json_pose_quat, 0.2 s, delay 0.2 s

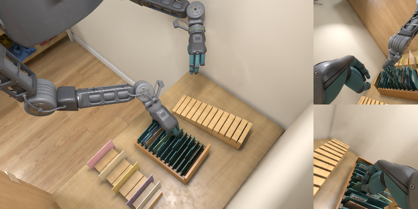R 387 95 124, 11 4 -99, 99 -7 11, 0, tips 15 40 125, 24 52 126, 6 54 125, -10 43 56. L 331 287 292, 35 -37 -86, -60 62 -51, 8, tips 15 -35 124, 24 -58 125, 6 -58 125, -10 -40 66. Base. Camera 693 -222 1063, -40 33 -86, 71 70 -7
{"right": {"position": [0.387, 0.095, 0.124], "rotation": [0.025, 0.728, 0.683, 0.056], "gripper": 0.000, "thumb": [0.015, 0.040, 0.125], "index": [0.024, 0.052, 0.126], "middle": [0.006, 0.054, 0.125], "ring": [-0.010, 0.043, 0.056]}, "left": {"position": [0.331, 0.287, 0.292], "rotation": [0.094, -0.363, 0.894, -0.246], "gripper": 0.008, "thumb": [0.015, -0.035, 0.124], "index": [0.024, -0.058, 0.125], "middle": [0.006, -0.058, 0.125], "ring": [-0.010, -0.040, 0.066]}, "base": [0.000, 0.000, 0.000]}

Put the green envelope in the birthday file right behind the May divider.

{"right": {"position": [0.387, 0.097, 0.115], "rotation": [0.033, 0.729, 0.682, 0.052], "thumb": [0.018, 0.052, 0.120], "index": [0.022, 0.046, 0.124], "middle": [0.006, 0.048, 0.122]}, "left": {"position": [0.331, 0.287, 0.293]}}
